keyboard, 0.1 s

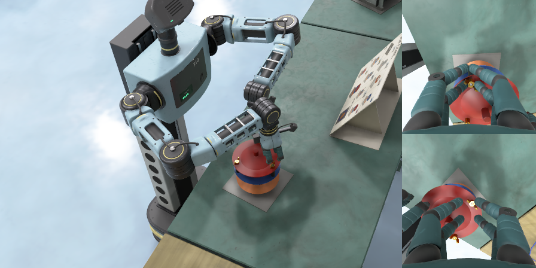R 77 1287 1027, 7 100 2, 20 0 -98, 19, tips 19 -18 131, 19 17 131, -19 18 131, -19 -17 131. L 50 1325 1154, 4 100 4, 77 0 -64, 0, tips 18 6 131, 19 -7 130, -19 -9 131, -19 18 132. Base. Camera 2292, -9 74 66, 99 13 0

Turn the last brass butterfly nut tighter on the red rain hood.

R> d3 f3 s1 q1 x1
